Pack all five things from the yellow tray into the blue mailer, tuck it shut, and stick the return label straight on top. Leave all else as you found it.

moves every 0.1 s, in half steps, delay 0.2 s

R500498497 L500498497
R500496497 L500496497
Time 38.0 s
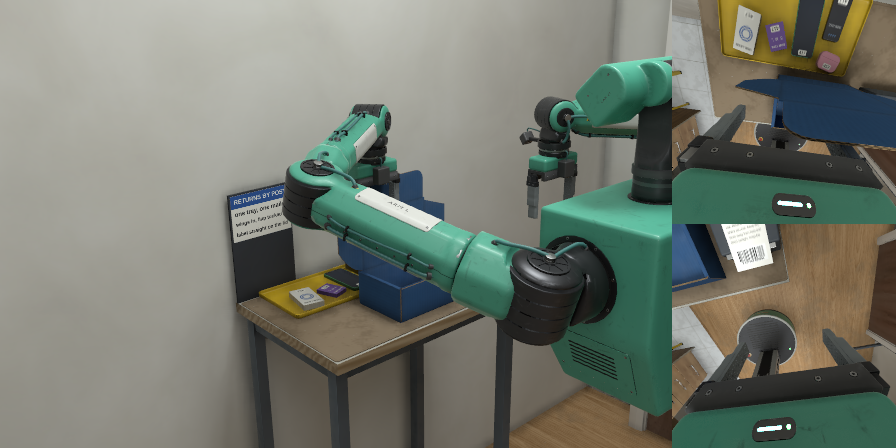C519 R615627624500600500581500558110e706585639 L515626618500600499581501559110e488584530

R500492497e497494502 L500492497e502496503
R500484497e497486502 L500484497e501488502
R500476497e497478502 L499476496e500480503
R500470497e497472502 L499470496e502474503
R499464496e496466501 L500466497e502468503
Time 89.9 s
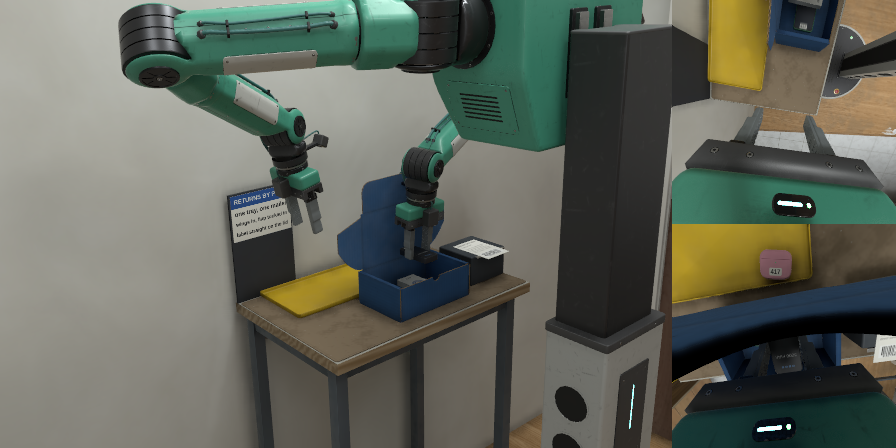C519 R540652629494599508579500561041e602562687 L481619585517598513560500420060e436519506

R502520499
R500544500
R502560499
R502560499e497528482
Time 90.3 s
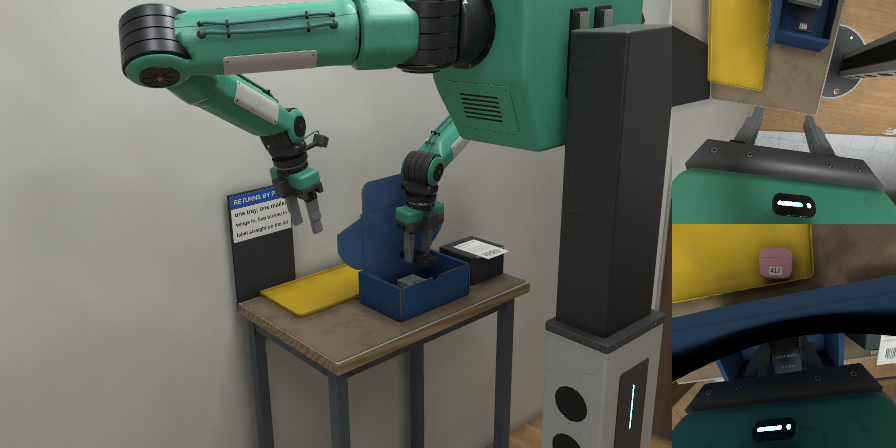C519 R540655629494600508579500561041e602563686 L481619585517598513560500420060e436519506

R503546500e495520486
R503526500e498512494
Re500506497
hold
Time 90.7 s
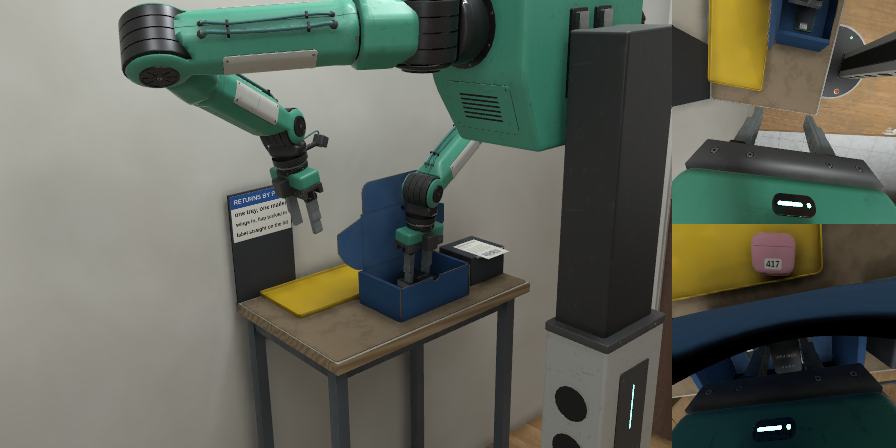C519 R540667629494599508579500561041e601569683 L481619585517598513560500420060e436519506

R502498499
hold
R502498499500500500510
R503498500500500500509
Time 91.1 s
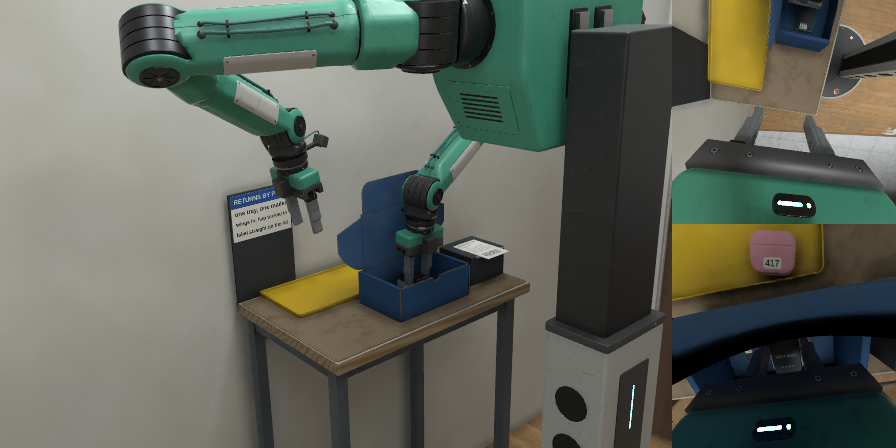C519 R540668629494599508579500561041e601570682 L481619585517598513560500420060e436519506

hold
R504498499
R503494498
R503478500
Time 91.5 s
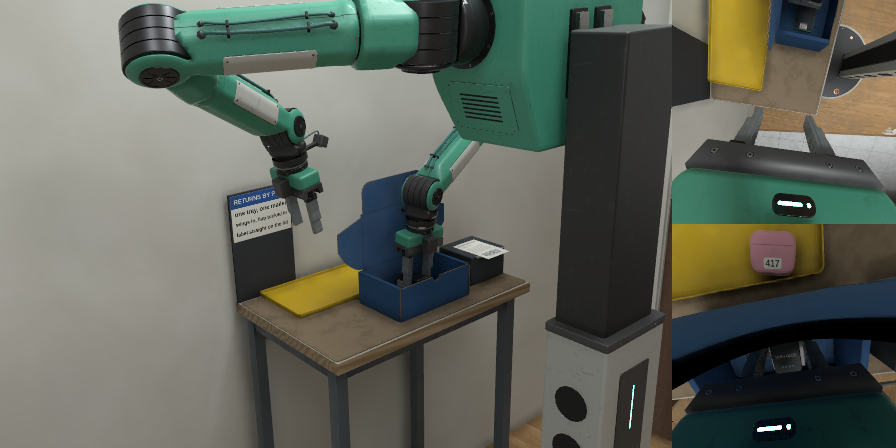C519 R540668629494599508579500561050e601570682 L481619585517598513560500420060e436519506

R503454500
R503422500e500458524
R503394500e497440531
R501380502e497434531
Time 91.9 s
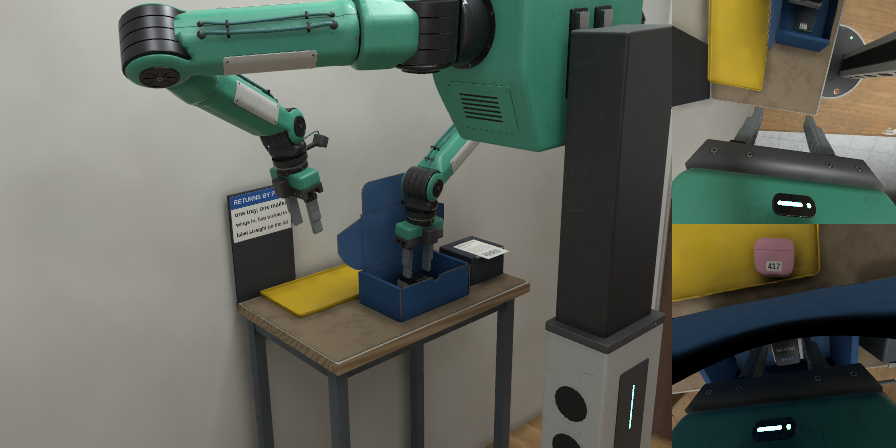C519 R540661629494599508579500561050e602568684 L481619585517598513560500420060e436519506

R503376500e499432530
R503374500500496500500e498428528
R501376502500492500500e498426526
R497376507500480500500e499420523
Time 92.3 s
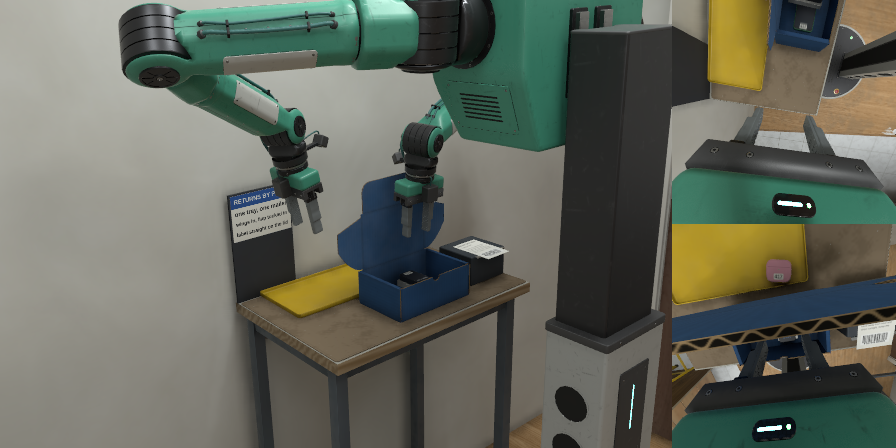C519 R540635629494599508579500561050e602554690 L481619585517598513560500420060e436519506

R494384512501464502500e505418521
R490406517501446502500e511422519
R487430519500432503500e515432514
R485456520500424503500e518448512
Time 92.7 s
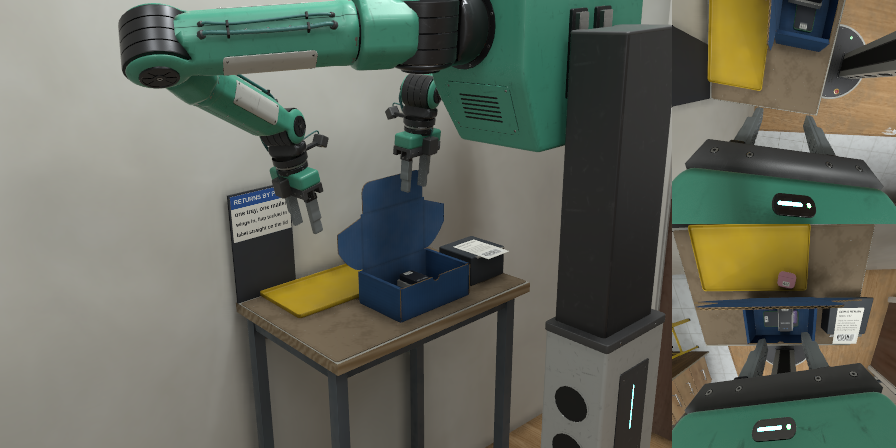C519 R538609631491599507565500576050e602537695 L481619585517598513560500420060e436519506

R483476521500422503500e519464509
R485492520500420503500e516478506
R486498522501420504500e515482504
R486500522501418504500
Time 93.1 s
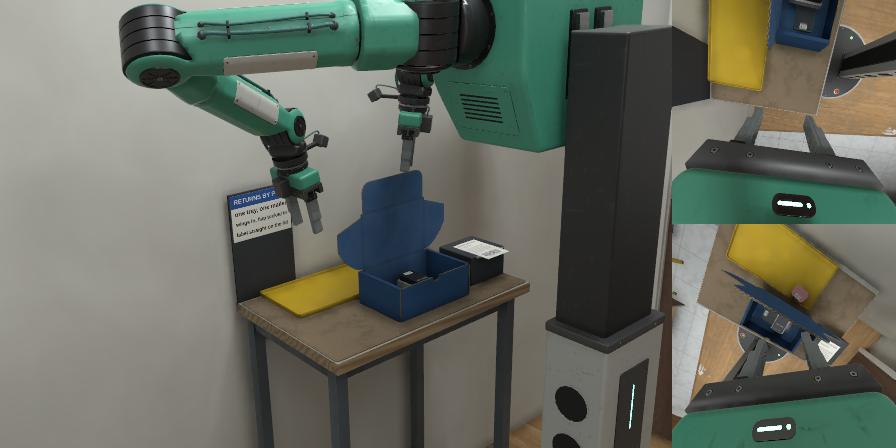C519 R534601635487599500514501599050e605525698 L481619585517598513560500420060e436520506

R487500519500418503500
R486498522500420503500
R486498522500420503500
R488498521498420504500e496496498
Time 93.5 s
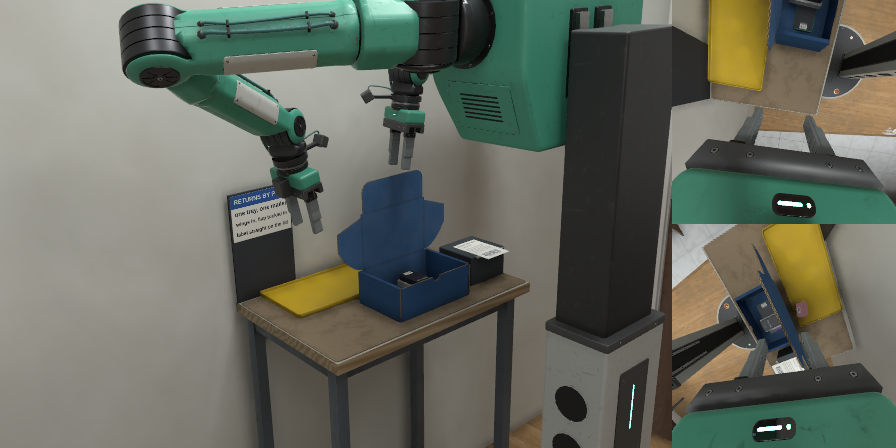C519 R531601640488599492454501589050e608522699 L481619585517598513560500420060e436519506

R489498520497420502500e494494499
R490500521497420502500
R489502522498418504500
R489514522498418504500
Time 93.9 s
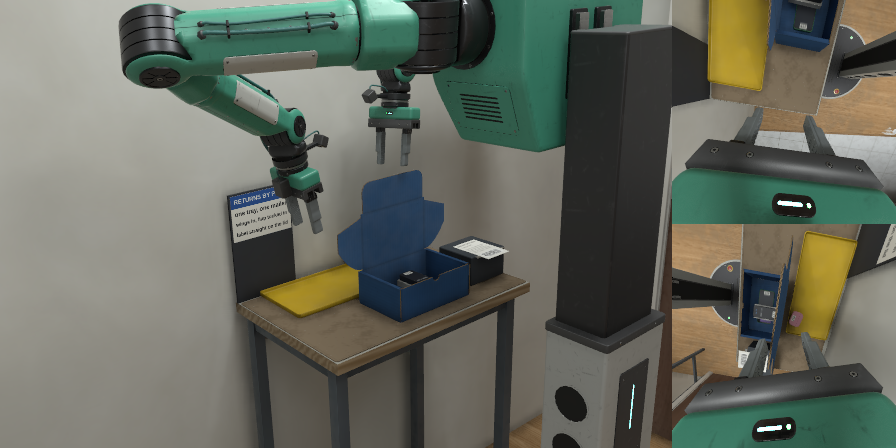C519 R527601645493599485412502548050e608521699 L481619585517598513560500420060e436520506

R490530521498422501500e471522491
R492556520498428501500e470532489
R493582517498438501500e468548486
R496604512500456503500e471560483
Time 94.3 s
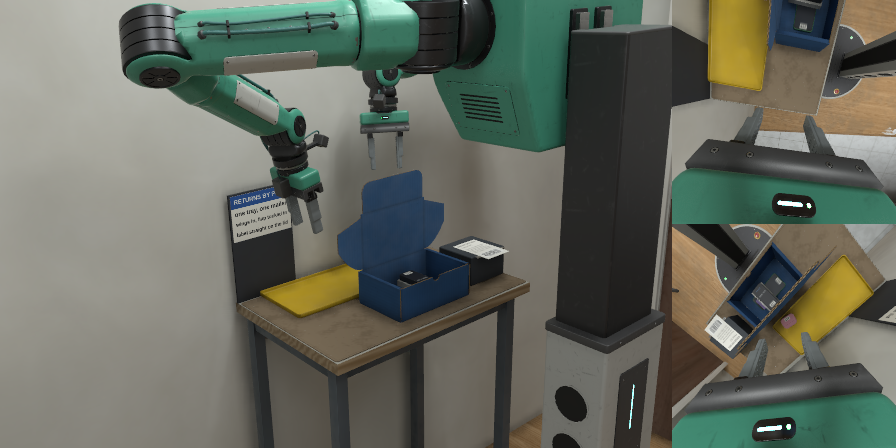C519 R524606650503598481400501491050e605524698 L481619585517598513560500420060e436520506

R499618508500472503500e475568481
R502624503500486503500e477574477
R503624498500494500500e479578473
R502618499e482574471
